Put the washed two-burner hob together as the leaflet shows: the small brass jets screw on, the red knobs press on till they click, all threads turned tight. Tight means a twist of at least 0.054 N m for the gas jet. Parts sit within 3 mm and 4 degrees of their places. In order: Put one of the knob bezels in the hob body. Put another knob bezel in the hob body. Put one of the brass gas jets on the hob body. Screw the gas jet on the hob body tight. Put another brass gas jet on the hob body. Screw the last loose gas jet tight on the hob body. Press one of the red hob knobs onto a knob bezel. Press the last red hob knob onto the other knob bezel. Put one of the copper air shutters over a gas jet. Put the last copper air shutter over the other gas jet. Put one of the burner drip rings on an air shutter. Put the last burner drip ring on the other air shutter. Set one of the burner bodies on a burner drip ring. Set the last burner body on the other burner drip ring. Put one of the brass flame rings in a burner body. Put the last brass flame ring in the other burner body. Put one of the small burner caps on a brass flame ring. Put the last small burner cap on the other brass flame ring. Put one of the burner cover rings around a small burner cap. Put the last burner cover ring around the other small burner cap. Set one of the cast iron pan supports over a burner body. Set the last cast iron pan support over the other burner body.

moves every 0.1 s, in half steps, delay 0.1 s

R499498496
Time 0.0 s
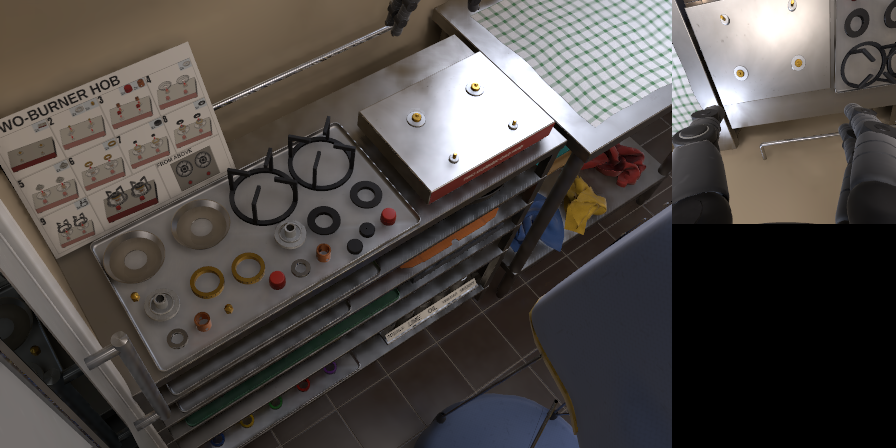C558 R560731524500600500407500464152t500408677i515590678m485590678e664615508

R501498498
R506498501 B500501502
R514496505500502500500 B500503503
R518496506 B499504505
R523498509500502500500 B499505507
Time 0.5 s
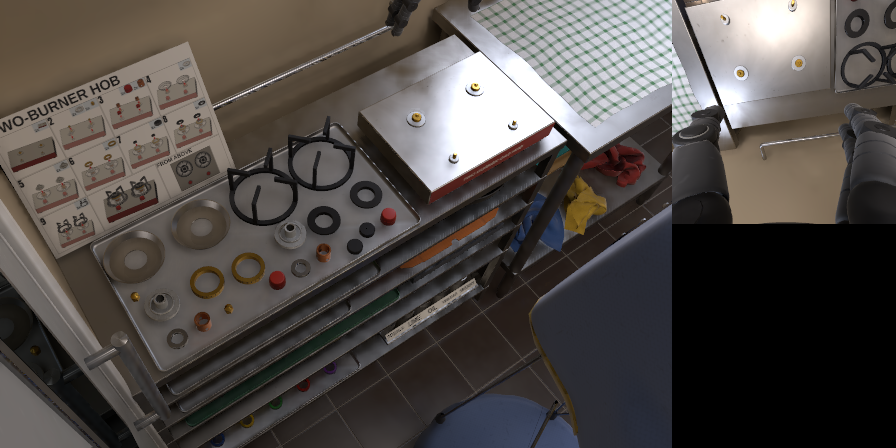C558 R560731524500600499407500463152t500408677i515590678m485590678e664615508

R531498511502504500500 B499506508
R539498515 B499508509
R543498518500504500500 B498509511
R546496520500506500500e540498505 B498510513
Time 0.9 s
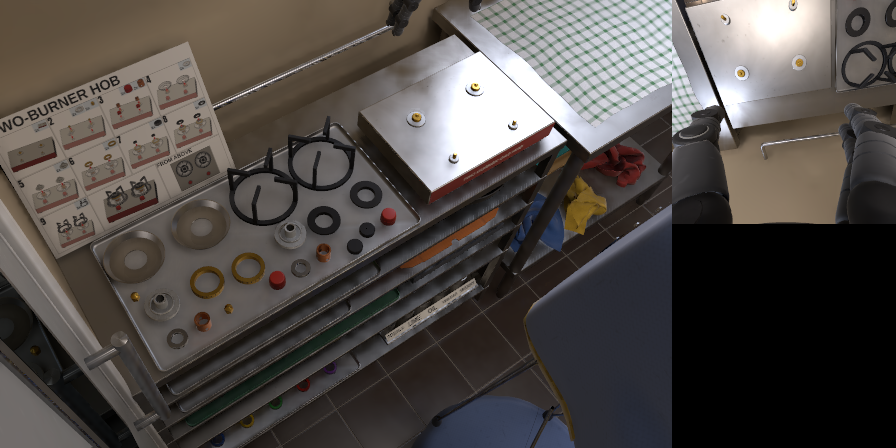C558 R561731525500600500407500464152t500408677i515590678m485590678e665615508

R553496522500506498500 B498511514
R557496525500506498500 B498512515
R564498528500506500500 B498513517
R567498529500508500500 B498514518
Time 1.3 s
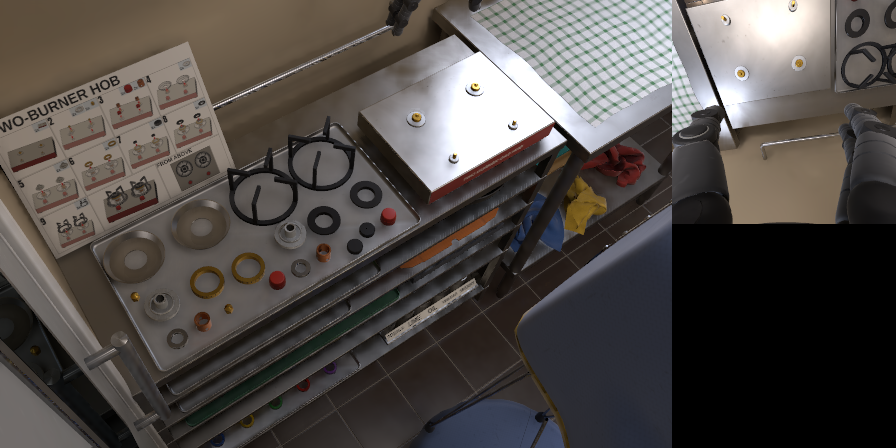C558 R561731524500600500407500464152t500408677i515590678m485590678e664615508

R571498532500508500500e563502505 B497515519
R573498532500508498500 B497515519
R577496531500508498500 B497516520
R580496534500508500500 B497517521
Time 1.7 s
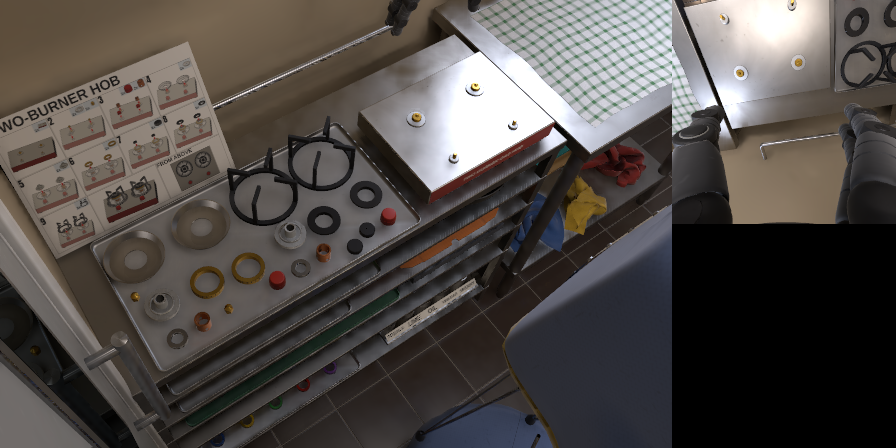C558 R560731525500600499407500464152t500408677i515590678m485590678e664615508

R583498538502508500500 B497517522
R583498538502508500500e572504501 B497517522
R585498537500508498500e570502500 B497517522
R585496535500510498500e572508501 B497517522
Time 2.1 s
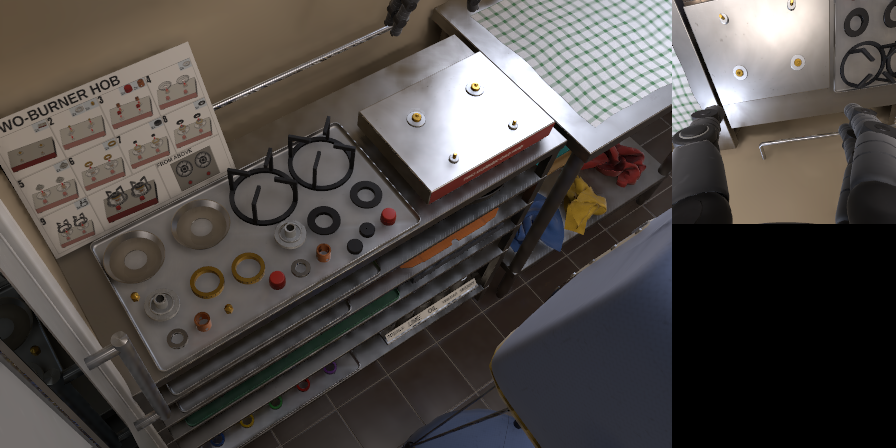C558 R560731524500600500407500464152t500408677i515590678m485590678e664616506

R585496537500510500500e572510501 B496517522
R585496539502508500500 B496518522
R585496535502508500500 B497517522
R582498534500508498500 B497517521
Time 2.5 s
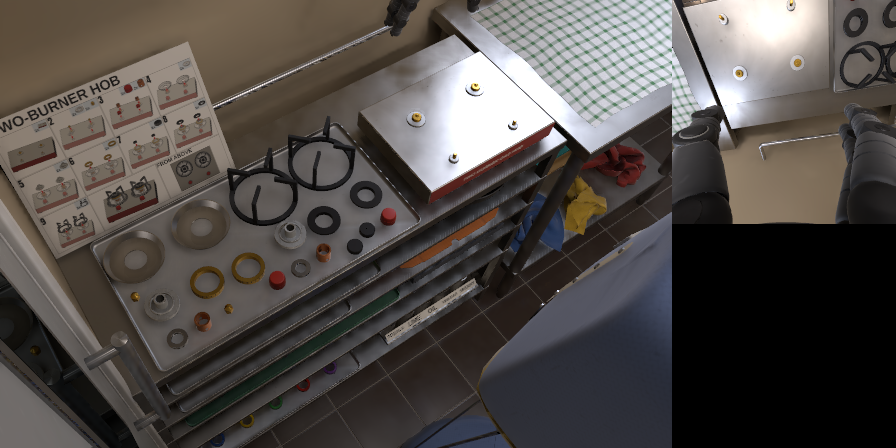C558 R560731524499600500407499463152t500408677i515590678m485590678e664617504

R579498537500508498500e565510497 B497517521
R576498535500508498500e563508495 B497516520
R573496532502508500500e563510495 B497515520
R573496530502508500500e559512496 B497515519
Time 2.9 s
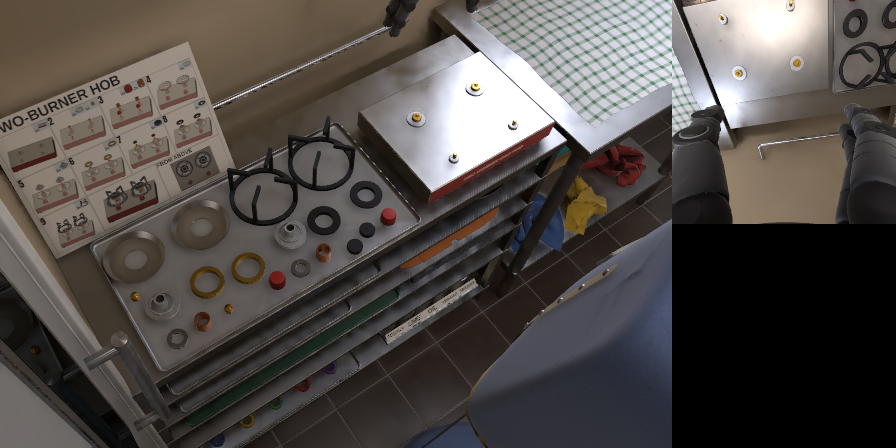C558 R559731524500600499407499463152t500408677i515590678m485590678e663619501

R569496529500508498500e552510496 B498514518
R562496528500508498500 B498513517
R558498527 B498512515
R555498524502506500500 B498511514
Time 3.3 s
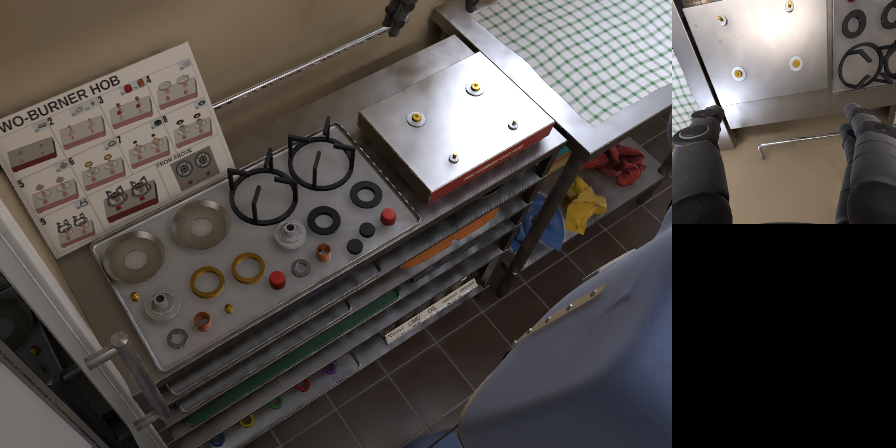C558 R559731524500600499407500464152t500408677i515590678m485590678e662620498

R550496519 B498510513
R543496516500504500500 B498509511
R536496514500504500500 B499508510
R529496511e520504497 B499507508
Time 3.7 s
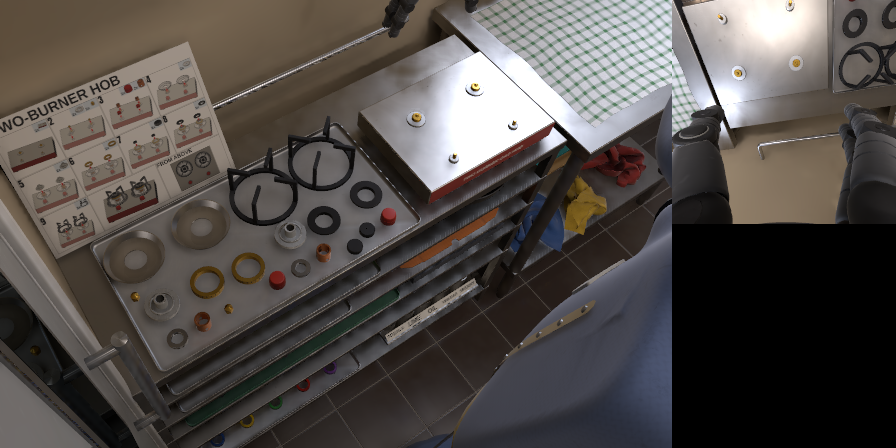C558 R559731524500600499407500463152t500408677i515590678m485590678e662623496

R523498511501502498500 B499505507
R518496506501502498500 B499504505
R513498503500502500500 B500503504
R508498500
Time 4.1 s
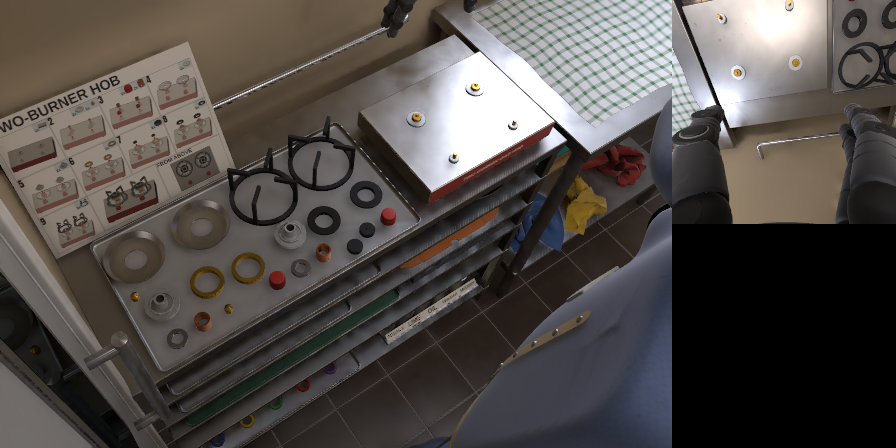C558 R558731523500600500407500463152t500408677i515590678m485590678e660623495

hold
hold
R496494491t500505500i500495500m500495500
R488490482t500512500i500488500m500488500
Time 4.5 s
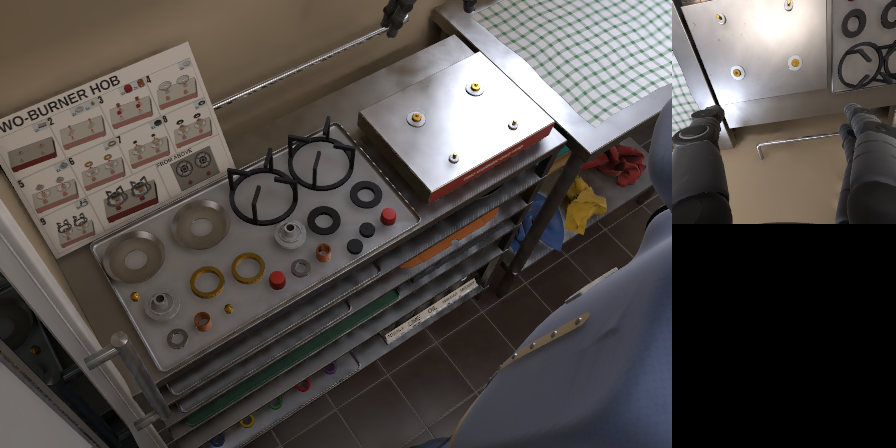C558 R558731523500600500407500463152t500408677i515590678m485590678e660624494

R475490465
R464492451500502500500t500510499i500490499m500490499
R452494435t500508499i500490499m500490499e464494504
R444496429t500507500i500489500m500489500e456492504
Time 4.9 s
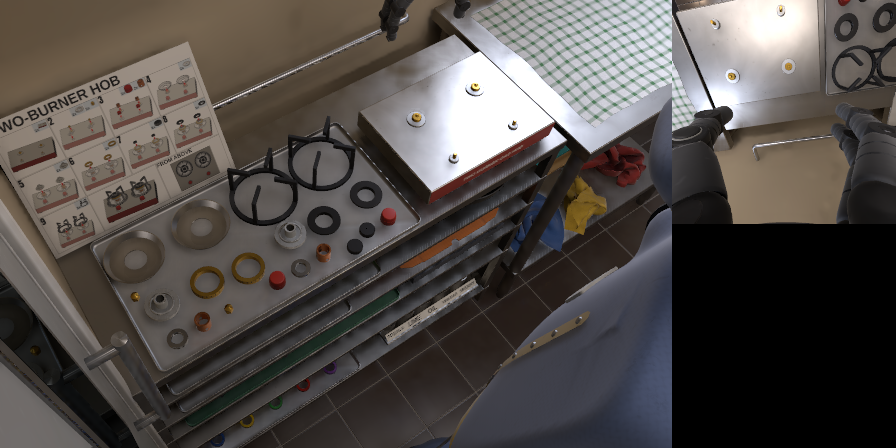C558 R553730518500600500407500464134t500421677i515577678m485577678e657623495

R441498424500502500500t500506500i500488500m500488500e451490503
R441500424t500506500i500487500m500487500e448494504
R443500423t500507500i500488500m500488500e448496504
R443504423t500508500i500488500m500488500e445498503
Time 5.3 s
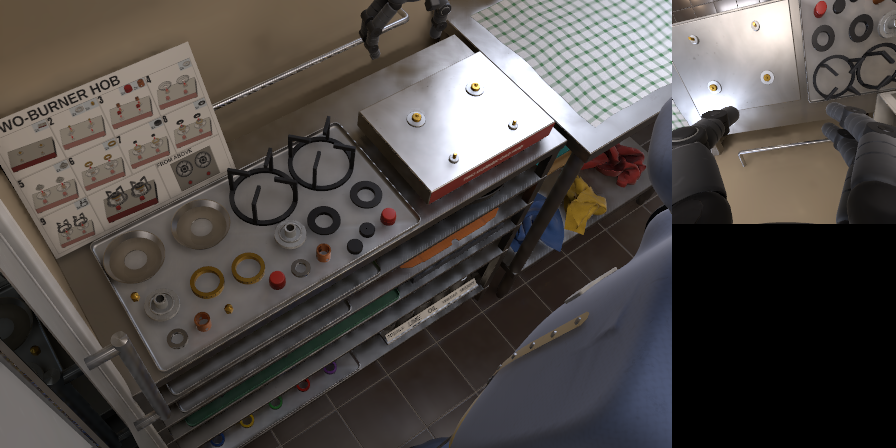C558 R543730505500600500406500465115t500428677i515565678m485565678e646620495

R443504423499502502500t500508500i500488500m500488500e445498501
R441504424t500509500i500488500m500488500e440498500
R441504424t500509500i500488500m500488500
R443506423500502500500t500510500i500488500m500488500
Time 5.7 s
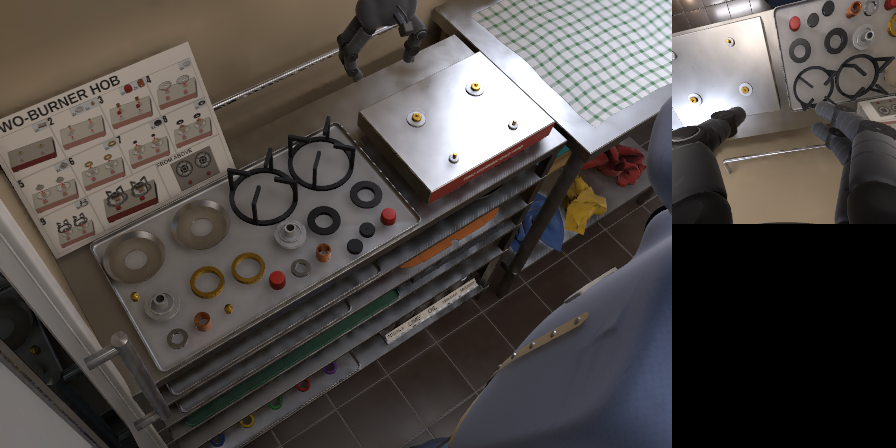C558 R529732488500600500406500466088t500439677i515549678m485549678e634618495

R443506423t500510500i500488500m500488500
R443506423t500511500i500488500m500488500e431500494
R443508425498502500500t500512500i500488500m500488500e430500492
R443508425t500512500i500488500m500488500e430502490
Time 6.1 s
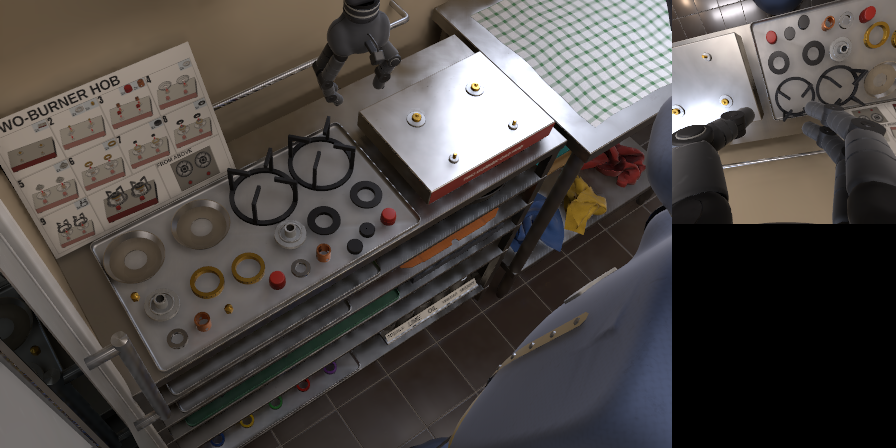C558 R518733474500600501406501467065t500449677i515537678m485537678e618618494

R443510425t500512500i500494500m500494500e427508489
R443510425t500512500i500495500m500495500e427510487
R441512424499502502500t500512500i500496500m500496500e426510485
R441512426i500499500m500499500e428510482
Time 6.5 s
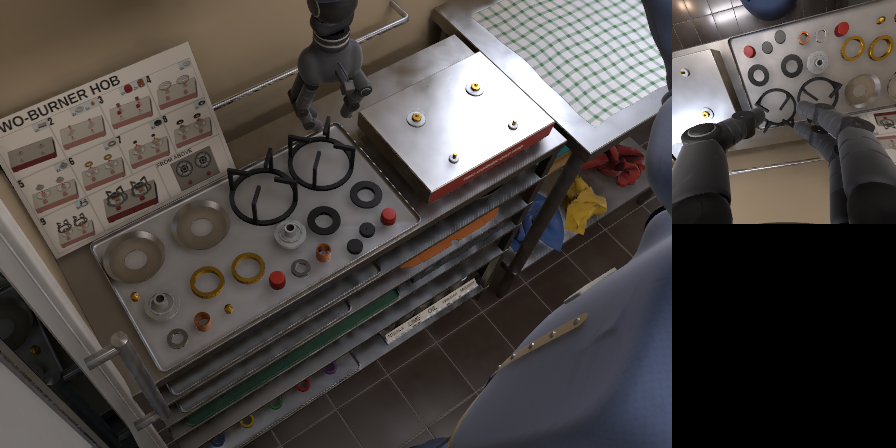C558 R505736457501600500405501467037t500465677i515525678m485525678e602617491

R443512423t500506498i500493498m500493498e425510479
R445514425500502500500t500503500i500499500m500499500
R443514425t500505499i500496499m500496499
R443516425t500512497i500492498m500492498
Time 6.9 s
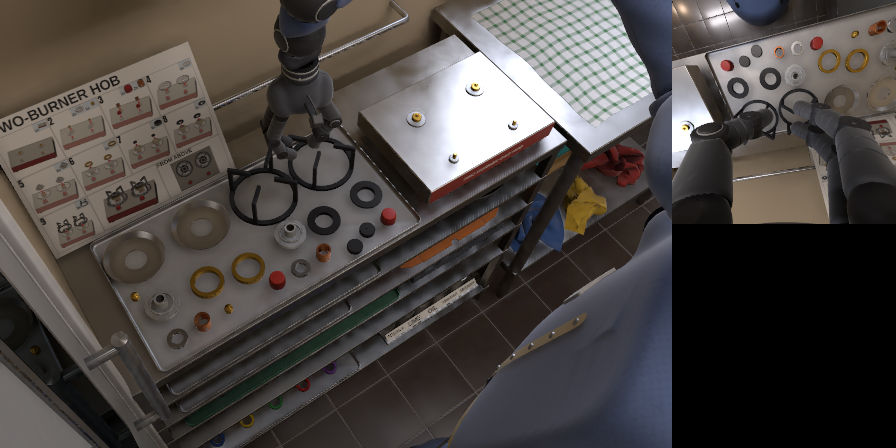C558 R492739442500600500405500469023t500474676i515520677m485520677e585618486

R444518427t500501500i500500501m500500501e425520471
R444520429500502502500t500499501i500503501m500503501e426516466
R443520425t500495502e426518464
R445520425e428522464
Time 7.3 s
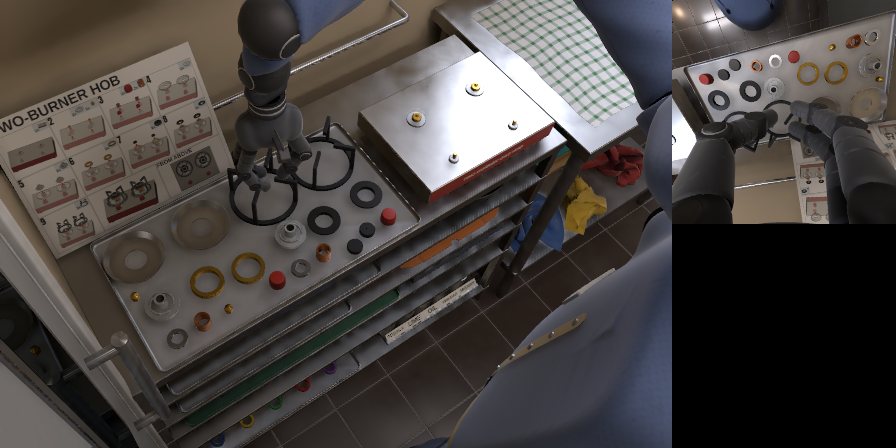C558 R480744428501600500405501470017t500479675i515518678m485518678e568621479

R445522427e429524461
R444524427500502500500e428526458
R445526427e430530457
R445528427500502502500e432530455
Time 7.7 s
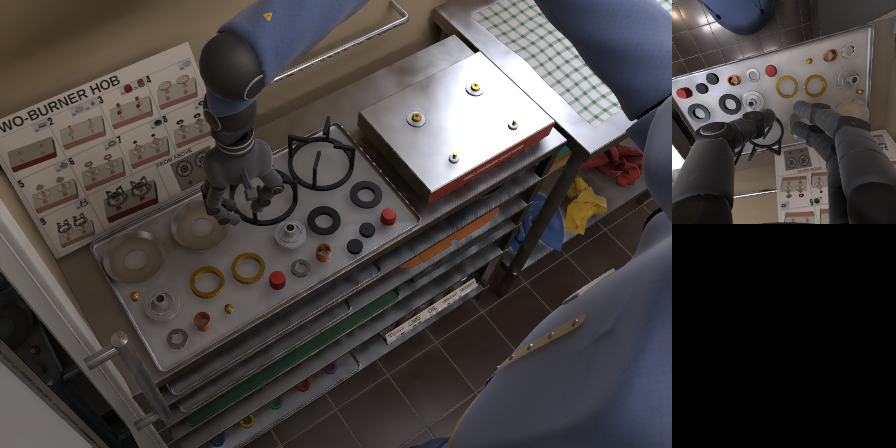C558 R468749413501600500404501471022t500477676i515521678m485521678e552625470

R446532431e435532454
R448534430500502502500e437534451
R447536433e438534449
R447538433
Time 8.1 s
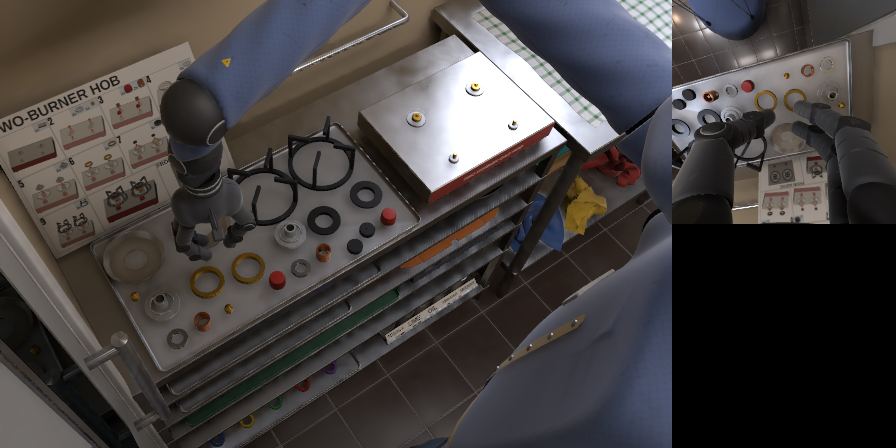C558 R458755400501600500404501472022t500477676i515521678m485521678e537631459

R449546434
R452550437500502502500
R457556440e448548447
R460562444500502502500e453548448
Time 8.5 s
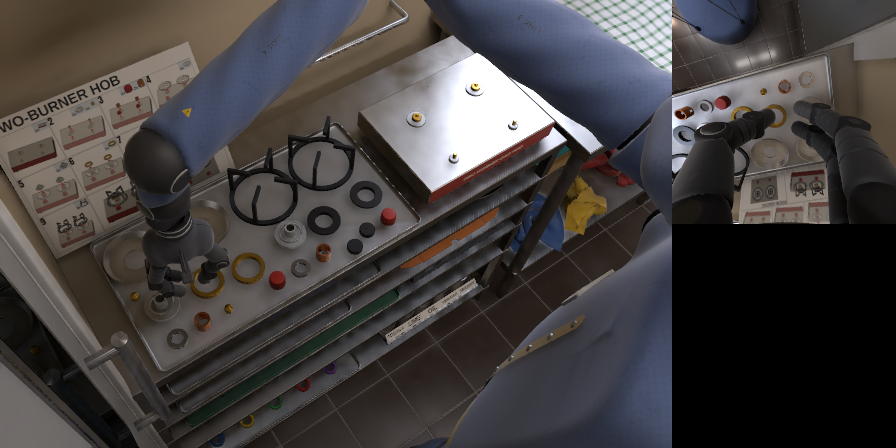C558 R446765385501600500404501473022t500477676i515521678m485521678e525640448

R466568453e461558458
R475572463500502502500e469560466
R486566477e477554475
R493554487e486544485
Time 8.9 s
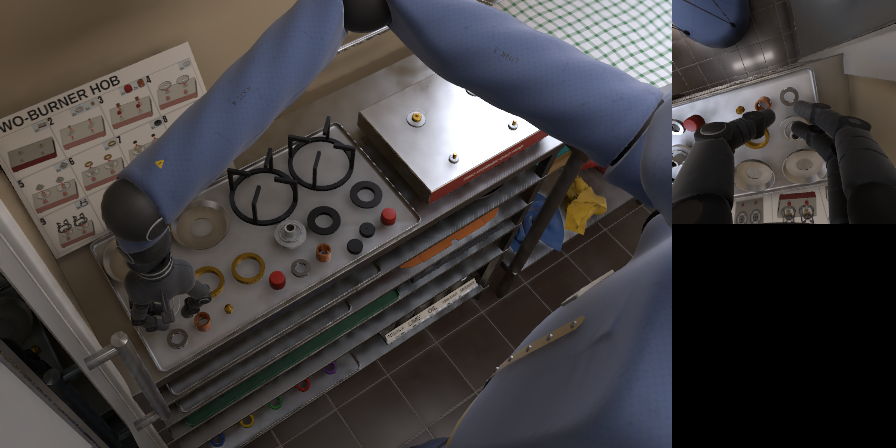C558 R439780376501600500403501474022t500477676i515521678m485521678e516650438

R497536497e495528495
R502522500
R504508499
hold
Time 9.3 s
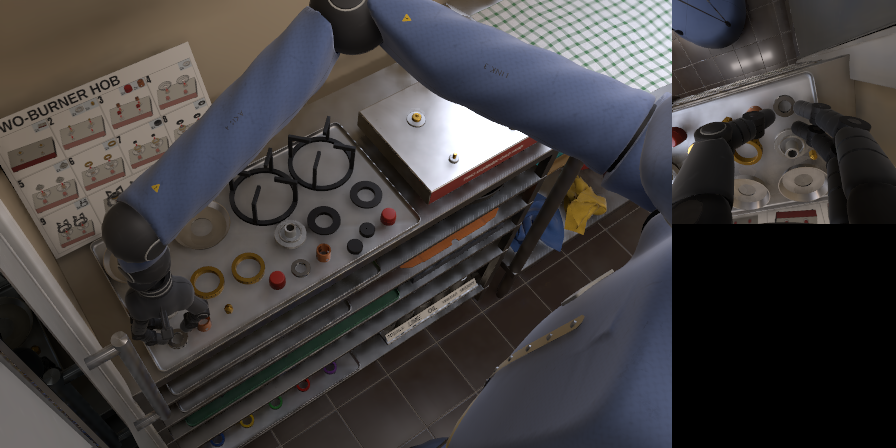C558 R437789374500600500403501474022t500477676i515521678m485521678e514657435

R501498498
R500498498500502500500
hold
hold
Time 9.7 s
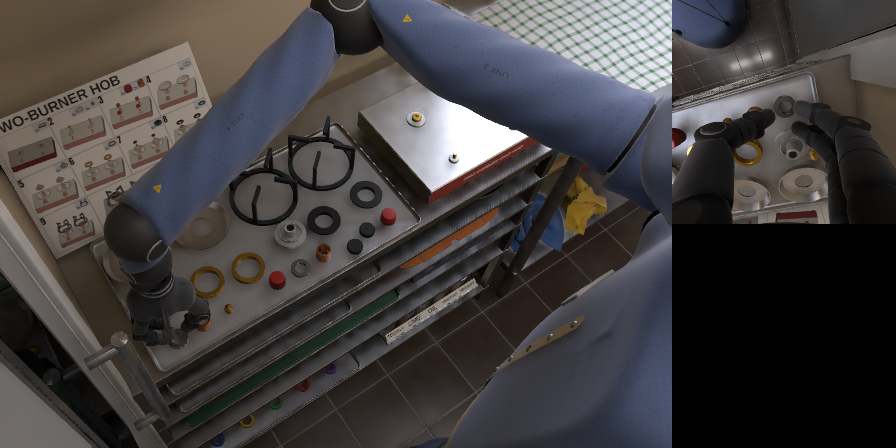C558 R437789374500600500403500475022t500477676i515521678m485521678e514657435

hold
hold
R501496498
R503496495
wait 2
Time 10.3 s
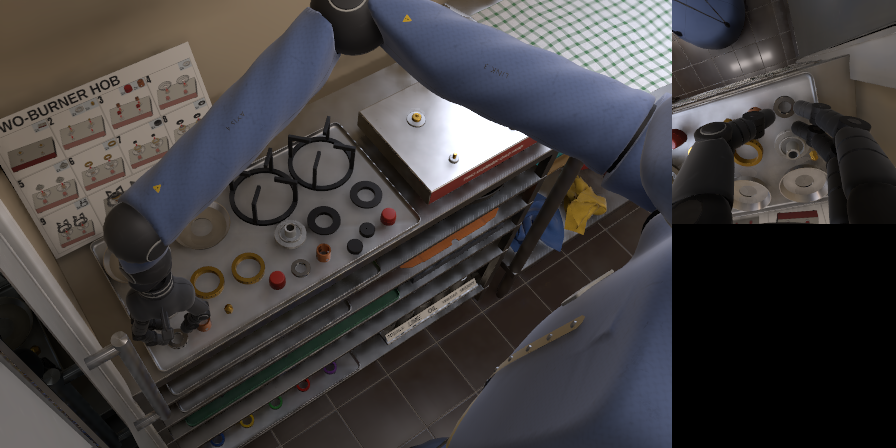C558 R438789374500600500403500475022t500477676i515521678m485521678e514657435

hold
R500510500
R499522502
R497530503
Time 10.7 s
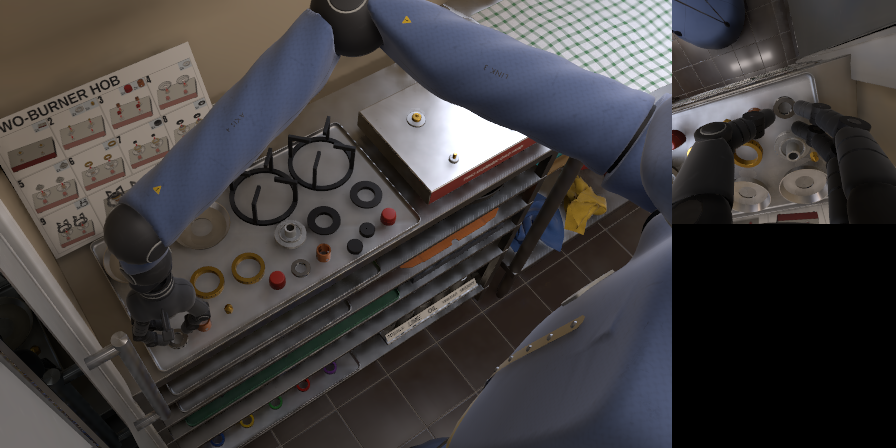C558 R438791374500600500403500475022t500477676i515521678m485521678e514657435

R497530503
R498526500
R500518500
R501510498
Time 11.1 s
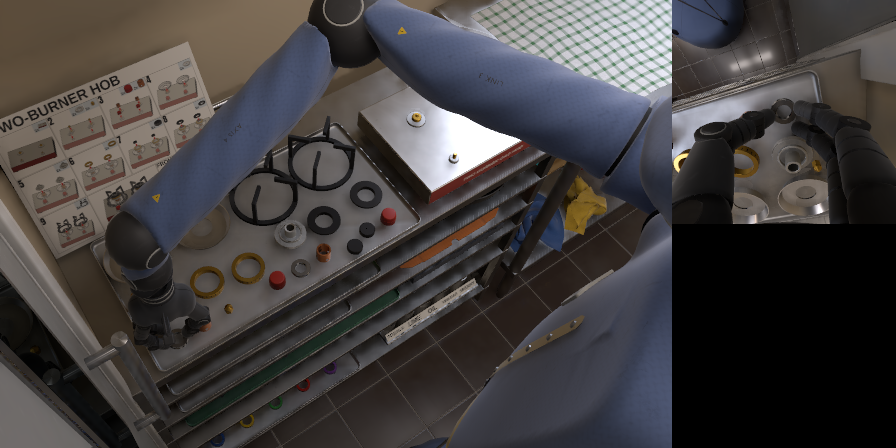C558 R437797375500600500403500475022t500477676i515521678m485521678e513662435

R503506497
R501502498
hold
Rt500503500i500496500m500496500
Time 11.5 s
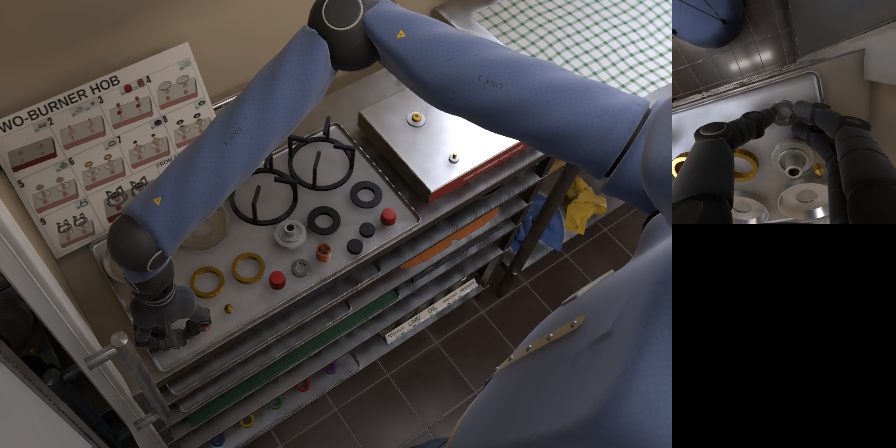C558 R437798375500600500403500475022t500477676i515521678m485521678e513664434

Rt500504500i500495500m500495500
Rt500504500
Rt500504500i500499500m500499500
Rt500501500i500501500m500501500
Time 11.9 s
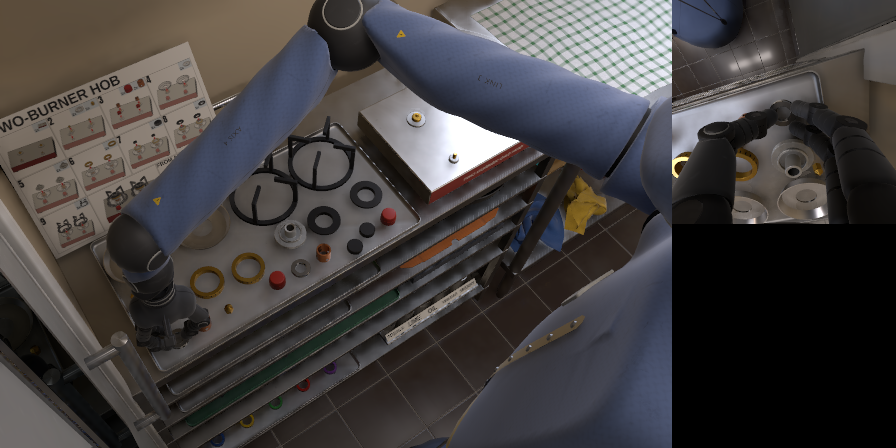C558 R437798375500600500403500475015t500480676i515518678m485518678e513664434

Rt500508497i500493497m500493497
Rt500516493i500485495m500485495
Rt500524489i500480492m500479492
Ri500480492m500480492
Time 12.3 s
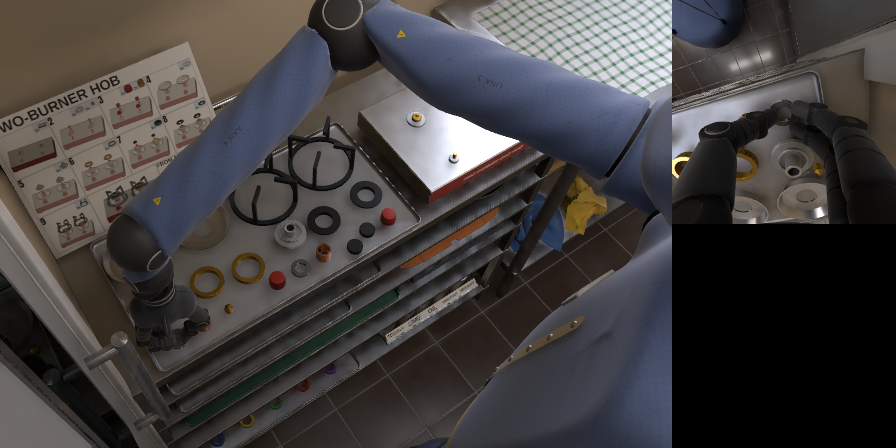C558 R437798375500600500403500475015t500481676i515518678m485518678e513664434

R502496500
R502494500
R501488498
R501484498
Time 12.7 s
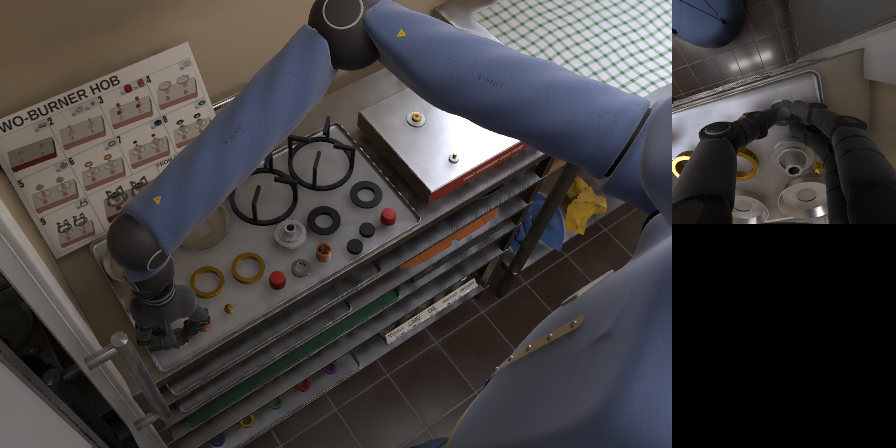C558 R437798375500600500403500475014t500481676i515518678m485518678e513663435

R501480498
R501476498e500482502
R500474498e500480500
R500476498500498500500e500484500
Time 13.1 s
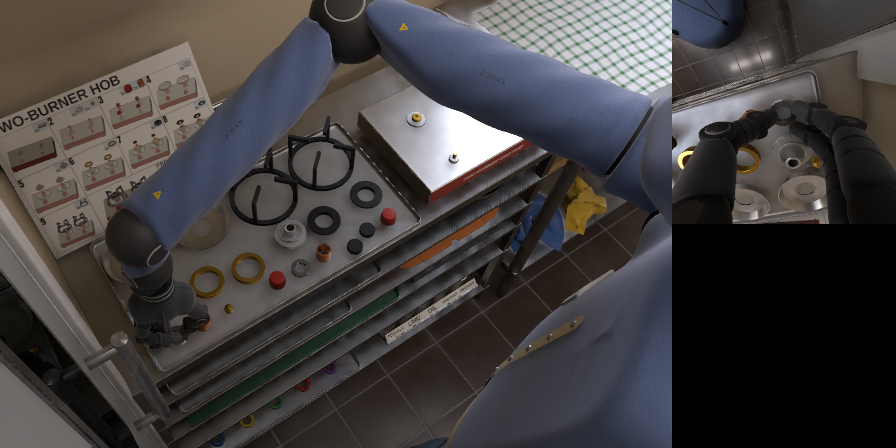C558 R437794375500600500403500475014t500481676i515518678m485518678e513661435

R502486500
R502492500500500500500
hold
R500498498
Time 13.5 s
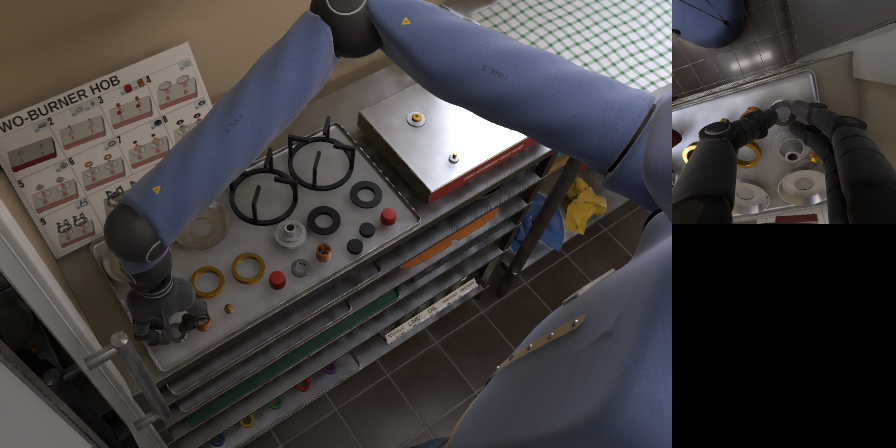C558 R437791375500600500403500475014t500481676i515518678m485518678e514658435

R500496498
R504490501
R512480505500498500500
R531472519
R551466533500496500500
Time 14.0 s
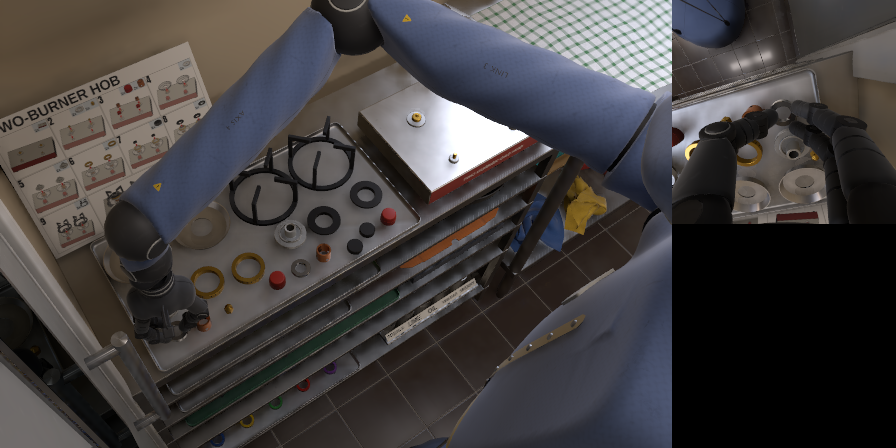C558 R438790376500600500403500474014t500481676i515518678m485518678e514657437

R569466549500494500500e552470570
R584470558e558466572
R591474563500496498500e569472580
R591476563500496498500e572478579
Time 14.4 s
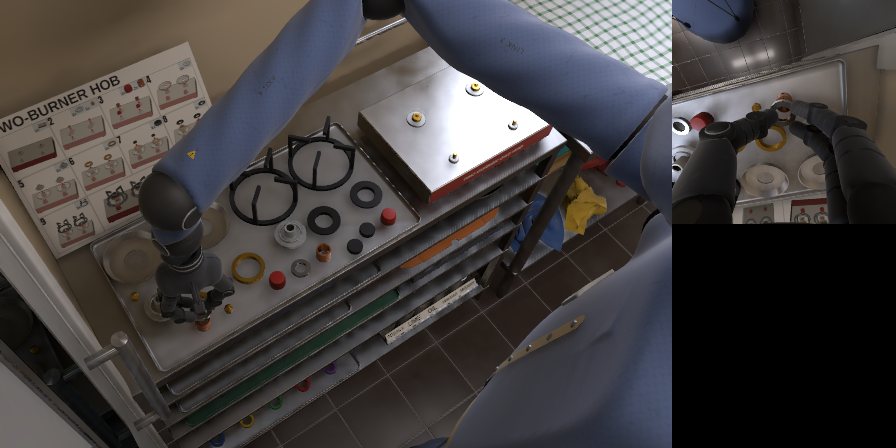C558 R451784385499600500404499471014t500481676i515518678m485518678e524650450

R593480564500494498500e573480573
R591482563500494498500e576476570
R591484563500496498500e577482566
R591488563500496498500e581484563
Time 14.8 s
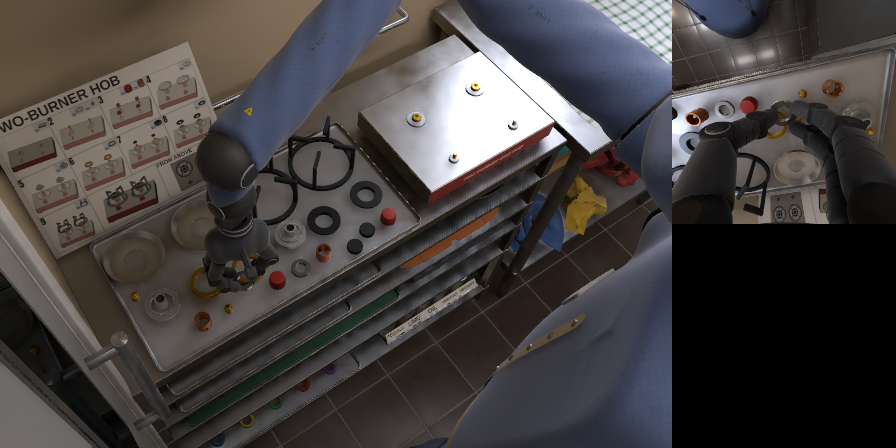C558 R470779399499600500405499468014t500481676i515518678m485518678e540645466

R591488563500496498500e584484560
R591488563501494498500e588486559
R591486563501494498500e592486556
R591488563e595488553
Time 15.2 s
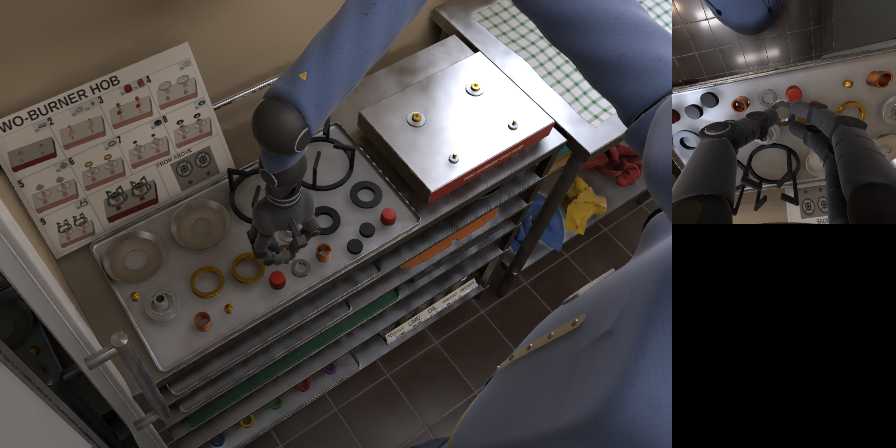C558 R489777413499600500407499464014t500481676i515518678m485518678e559641479

R591490563500496498500e600488550
R591490563500494498500e603488545
R591490563e607492542
R591490563501496498500e610492539
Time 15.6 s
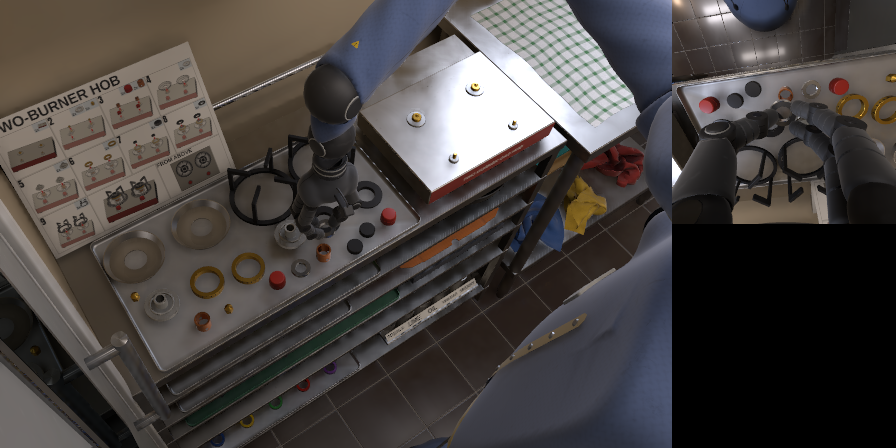C558 R509775427499600500408499461014t500481676i515518678m485518678e580637489

R591492563501494498500e611498535
R591492563e621496533
R591492563500496500500e621496525
R591494563500496498500
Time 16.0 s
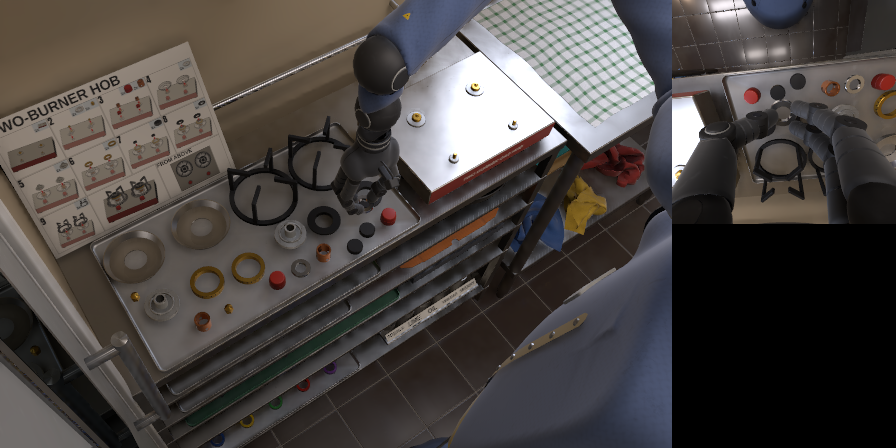C558 R528774440499600500409500458014t500481676i515518678m485518678e604636497

R591492563501494498500
R591492563e630506510
R591492563502496500500e632506503
R592494564500496500500e632508495
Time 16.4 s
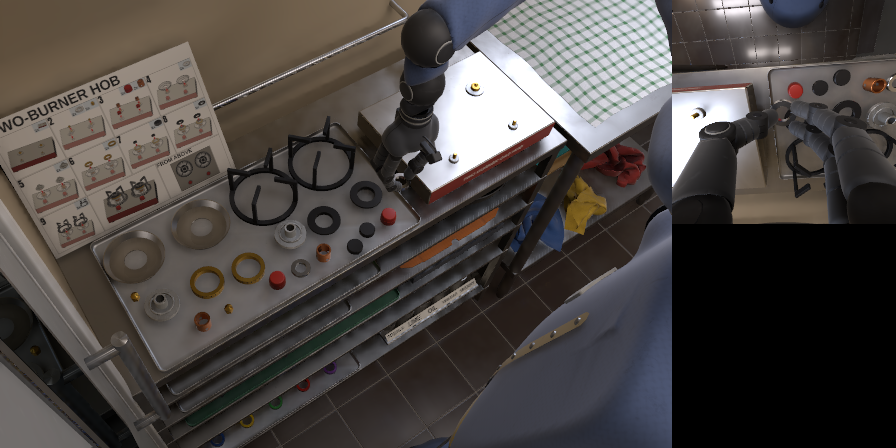C558 R545773452500600500411500455014t500481676i515518678m485518678e630636500

R591494563501494498500
R592496564501494498500
R589496563e629522481
R592496564502496500500e627524474
